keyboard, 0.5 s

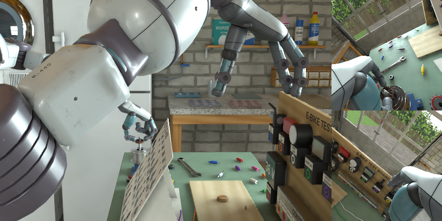R 168 111 731, 0 100 0, 98 0 19, 119, tips 21 -14 152, 30 130 154, 6 130 155. L -101 453 1529, -1 100 0, -95 -1 -31, 16, tips 24 -31 134, 26 -82 136, 9 -54 80. Base. Camera 584, 0 21 98, 100 -1 0

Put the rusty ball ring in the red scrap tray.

L> d12 r47 w34 q5 x15
